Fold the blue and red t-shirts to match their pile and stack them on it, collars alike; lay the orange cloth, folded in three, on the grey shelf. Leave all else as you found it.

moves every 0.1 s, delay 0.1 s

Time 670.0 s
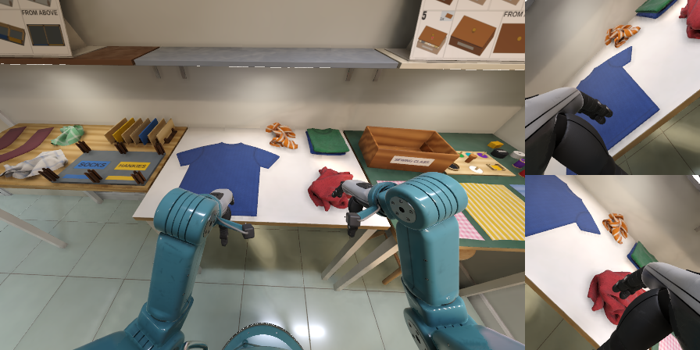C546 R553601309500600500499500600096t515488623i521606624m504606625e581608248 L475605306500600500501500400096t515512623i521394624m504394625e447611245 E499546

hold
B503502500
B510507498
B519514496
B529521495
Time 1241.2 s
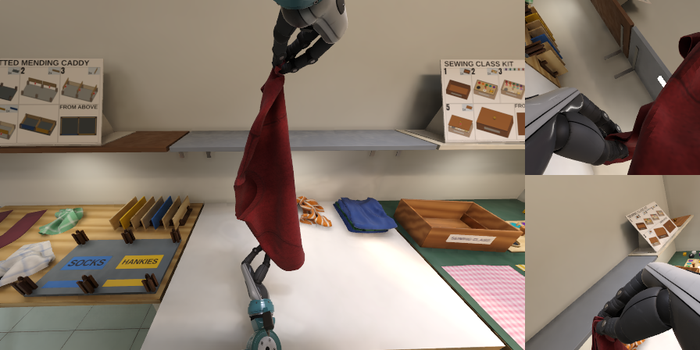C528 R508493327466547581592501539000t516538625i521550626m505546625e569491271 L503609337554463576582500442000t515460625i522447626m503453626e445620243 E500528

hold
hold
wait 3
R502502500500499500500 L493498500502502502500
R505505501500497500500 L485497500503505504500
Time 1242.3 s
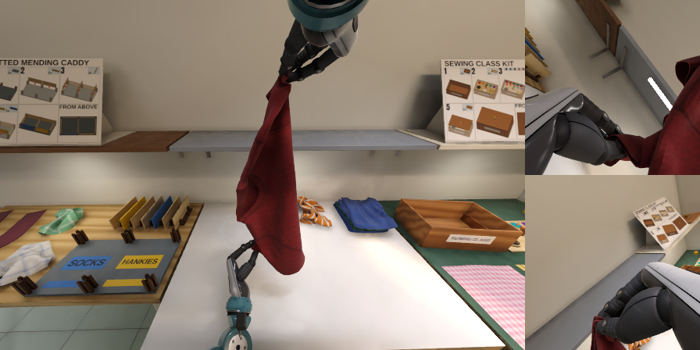C528 R512497327458546578588500548000t516538625i521550626m505546625e578494271 L492606337569466564572516432000t516460625i522447626m503453626e425619244 E500528

R509509501500493501500 L474490499505510512500
R508508501500494500500 L476490499504509513500
R507507500501495500500 L477489498504508513500e457481505
R507507500501495500500 L477488497504507513500e460478505
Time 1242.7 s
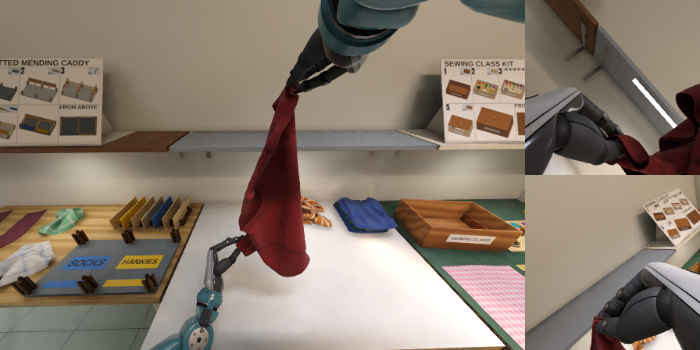C528 R515501327450545574583500555000t516538625i521550626m505546625e586498272 L482601336582476552557533425000t516459625i522447626m503453626e406612246 E500528

R507507501500495500500 L479488498504507514500
R508507501500495500500 L481488498503507514500
R508509501501495501500 L481487498503506514500
R509510500501494501500 L481486498503505514500
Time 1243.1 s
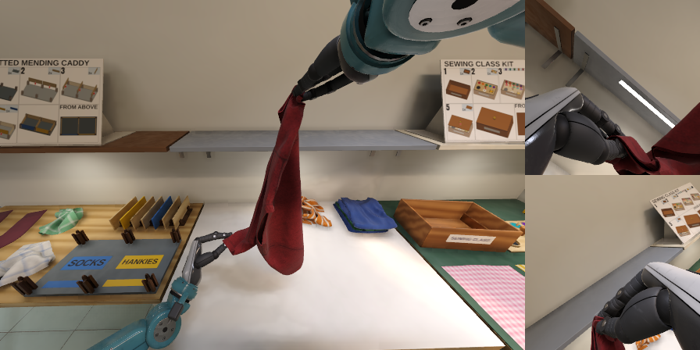C528 R518504327445544571579500562000t516538625i521550626m505546625e593503271 L473597334590492543541547422000t516459625i522447626m503453626e391602247 E500528

R510510500501495501500 L483486498503505515500
R510511500501495501500 L485487498503505515500
R510512500501495502500 L486486499504505515500
R511512500501495502500 L486485499504505515500
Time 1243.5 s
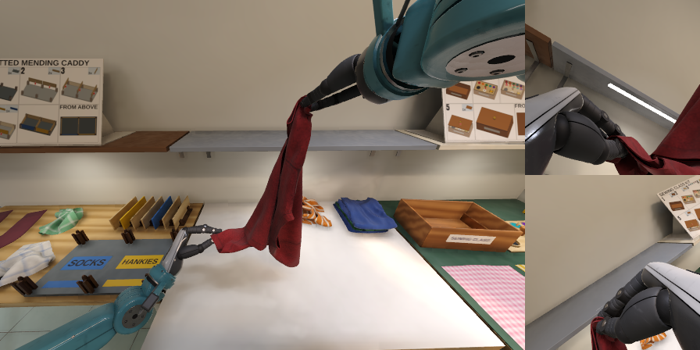C528 R522509327439542567574500568000t516538625i521550626m505546625e601509270 L467592333593511536524558422000t516459625i522447626m503453625e381590247 E500528

R512513499501495502500 L486485498503504515500
R512514499501495502500e522515490 L487484497502503515500
R513515500502494502500 L487482497502502515500
R515515500502493502500 L486481498503501515500
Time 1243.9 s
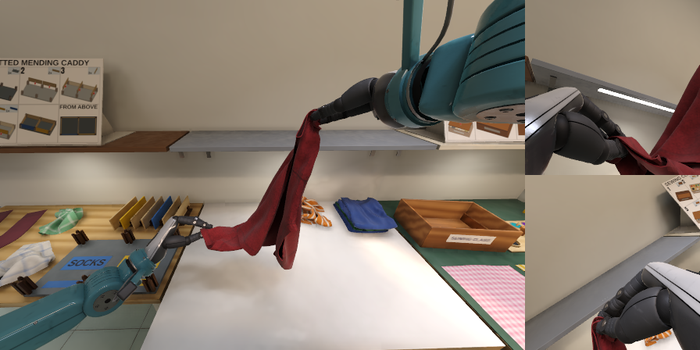C528 R527514327432538563568501573000t516538625i521550626m505546625e610516266 L461585332589530533506565424000t516459625i522447626m503453625e373578246 E500528

R517516500501493502500 L486480497503501516500
R518516500502492502500 L486478497502500516500
R518518500502492502500 L486477496502499515500
R518520500502492502500 L487476496503499515500
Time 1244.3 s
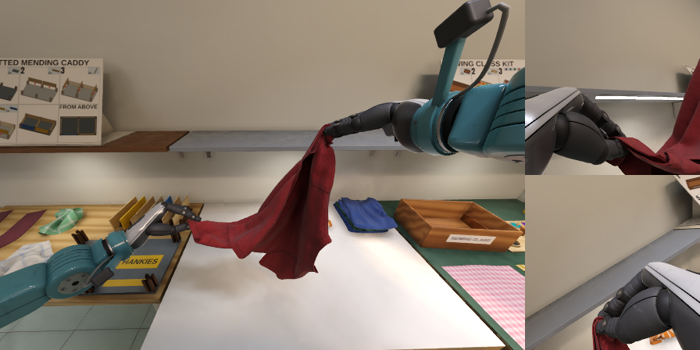C528 R534522326424534556559500580000t516539625i521550626m505546625e621527259 L454577331580549535491567427000t516459625i522447626m503453625e368566243 E500528

R516524500502491503500 L490472496504498515500
R513529500503492505500 L493469496504497515500e496492492
R509535499503493506500 L495469496504496513500e498496495
R507538500503494506500 L497469496505496512500e498493498
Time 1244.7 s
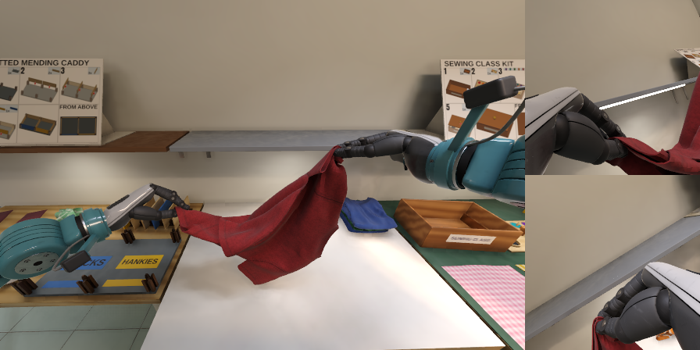C528 R539534326416527548550500587000t516539625i521550626m505546625e629539249 L450565330566563541479568430000t516459625i522447626m503453625e366560240 E500528

R506540500503494506500 L499469497506496510500e499492502
R505540499502494506500 L500469497506496508500
R506540499502494506500 L502468497506496507500
R507537499503494506500 L504469496506496507500
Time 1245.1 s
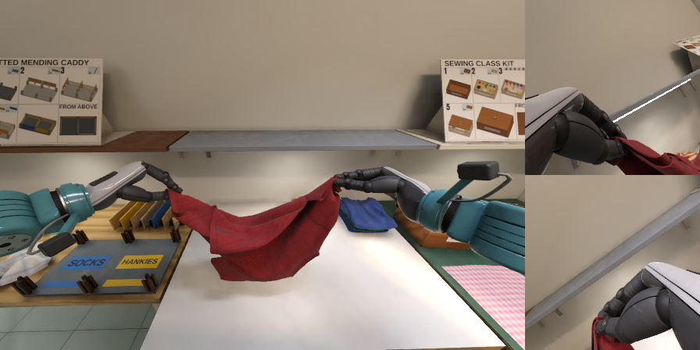C528 R541550325411518541542501591000t516539625i521550626m505546625e632547241 L449552329555567551474571434000t516459625i522447626m503453625e366557241 E500528

R505529499502495505500 L505477497504497505500
R502519500501497503500 L504486499503498502500
R500513500501497502500 L503490499502499501500
R501512500 L503491499502499502500
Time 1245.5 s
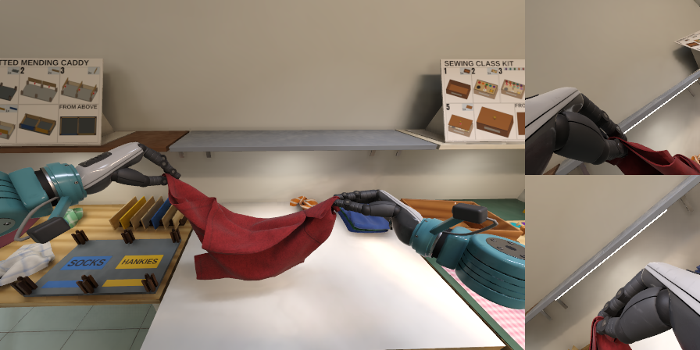C528 R542560325407512536536501593000t516539625i521550626m505546625e632552238 L451544328550567556473573437000t516459625i522447626m503453625e367558245 E500528

R502513500501498502500 L504490499502499502500
R501514500 L504490499502498502500
R497521500501498503500 L506486498503498502500
R492528500502498504500 L509482498503498502500
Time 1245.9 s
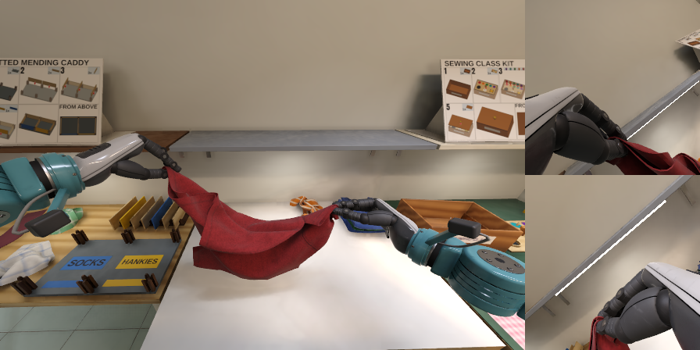C528 R542566325406509533533500594000t516539625i521550626m505546625e631561237 L453539328546566559472574439000t516459625i522447626m503453625e369559250 E500528

R487532500501498505500e487550498 L512482498503497502500
R481532499501499504500e482552499 L513483499503497502500
R476531498501499504500e477552498 L513484499503497502500
R475531498501498504500e473551496 L513485499503497502500
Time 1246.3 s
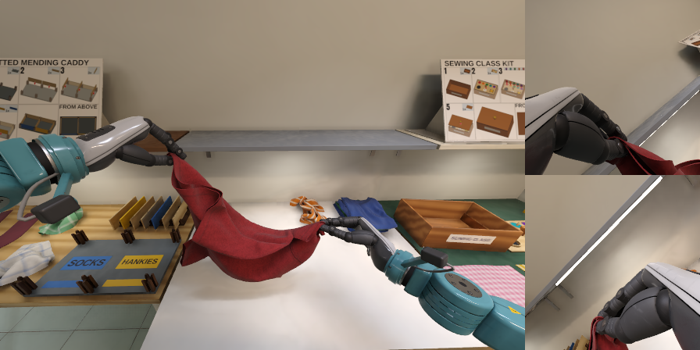C528 R534580324405502531531500595000t516539625i521550626m505546625e624583237 L458532327542565564472576441000t516459625i522447626m503453625e373559260 E500528

R476532499501498504500e470548492 L514486498502497502500
R478533499501498504500e467545489 L514488498502497503500
R479533499501498504500 L514489499502496503500
R479534498501498504500 L514490499501496502500
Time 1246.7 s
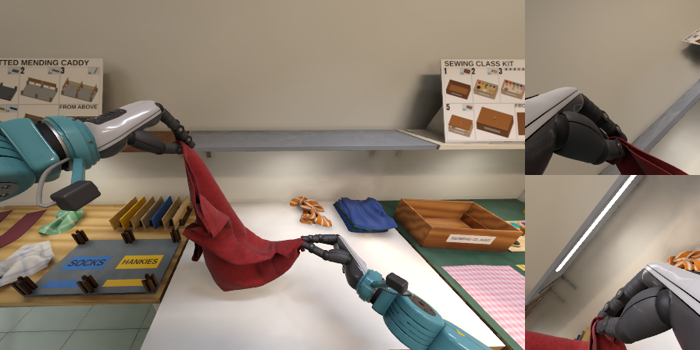C528 R525593324404496528528500596000t516539625i521550626m505546625e610602233 L464526327536564568473577442000t516459625i522447626m503453625e380556270 E500528

R481528499501498503500 L512492499501497501500
R486521499501498503500 L508495499501497501500
R492512499 L505497499
R497505500 L502499500
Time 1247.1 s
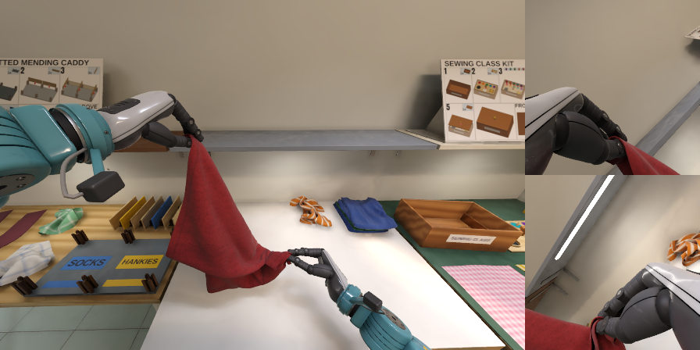C528 R518603323404491525526500597000t516539625i521550626m505546625e600611229 L467524326532564570474577442000t516459625i522447626m503453625e385554276 E500528

hold
R500500500
hold
hold
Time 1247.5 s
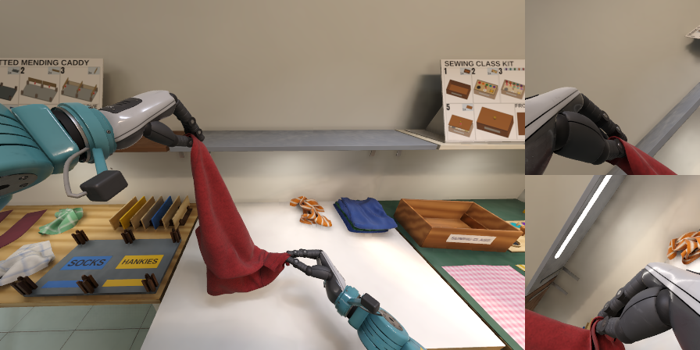C528 R518603324404491525526500597000t516539625i521550626m505546625e600611230 L467524327532564570474577442000t516459625i522447626m503453625e385554276 E500528

hold
hold
hold
hold
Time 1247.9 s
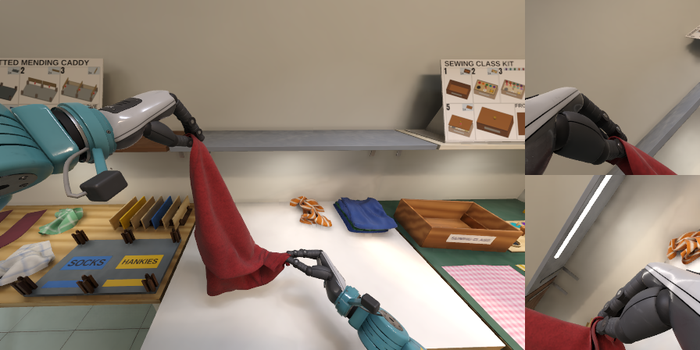C528 R518603323404491525526500597000t516539625i521550626m505546625e600611230 L467524327532564570474577442000t516459625i522447626m503453625e385554276 E500528

hold
hold
hold
hold
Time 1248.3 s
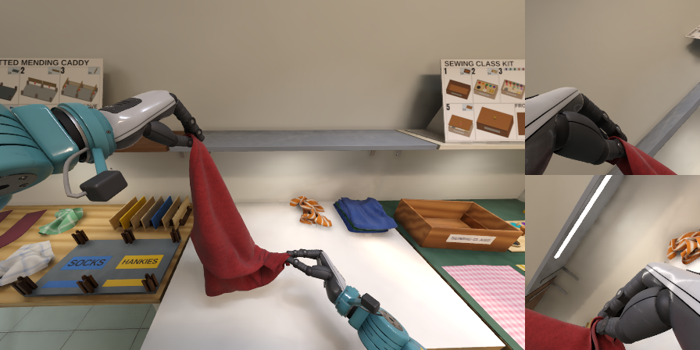C528 R518603323404491525526500597000t516539625i521550626m505546625e600611230 L467524327532564570474577442000t516459625i522447626m503453625e385554276 E500528

hold
hold
hold
hold
